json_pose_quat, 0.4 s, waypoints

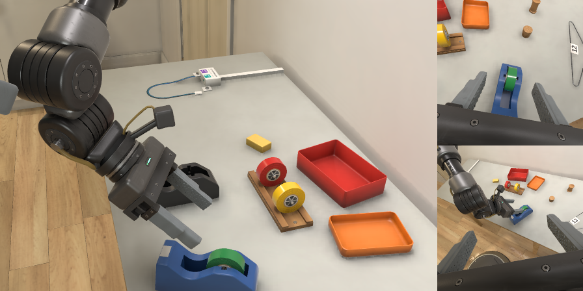R 401 -201 1240, 43 66 -62, 83 -55 0, 110. L 558 12 924, 73 -10 -67, -13 -99 0, 72. Camera 606 -522 1390, -3 84 -54, 100 4 1
{"right": {"position": [0.401, -0.201, 1.240], "rotation": [0.208, -0.793, -0.425, -0.384], "gripper": 0.110}, "left": {"position": [0.558, 0.012, 0.924], "rotation": [0.027, 0.912, -0.060, 0.405], "gripper": 0.072}}

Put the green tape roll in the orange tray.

{"right": {"position": [0.400, -0.199, 1.240]}, "left": {"position": [0.558, 0.006, 0.921], "rotation": [0.026, 0.914, -0.056, 0.401]}}
